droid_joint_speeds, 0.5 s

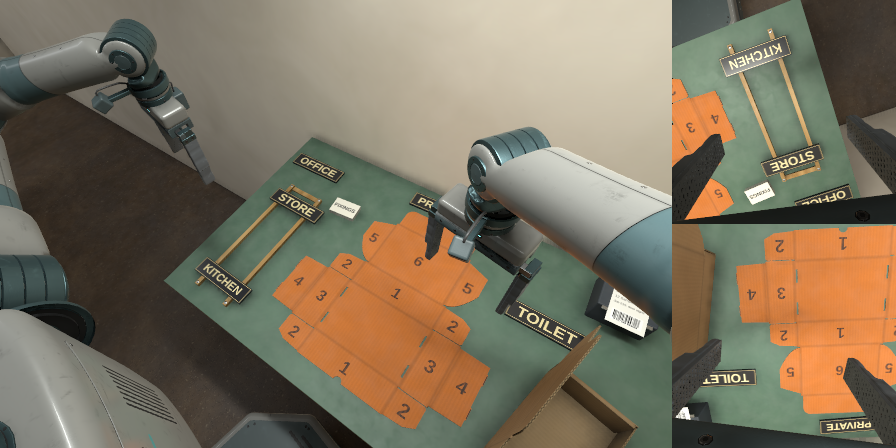R joints 124 22 -125 102 120 -66 63, 588 -105 360, -1 0 -100, -1 100 0, 128. L joints 130 85 -115 126 101 -100 41, 403 474 362, 0 0 -100, 0 100 0, 128. Torso joints 814. Base. Camera 271 -218 946, 33 48 -81, 74 -67 -9

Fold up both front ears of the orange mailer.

[-0.01, 0.02, 0.00, 0.00, 0.00, 0.00, -0.02, 0.00, 0.00, -0.03, 0.00, 0.01, 0.01, 0.01, 0.03, 0.00, 0.000, -0.053, 0.199, 0.072]
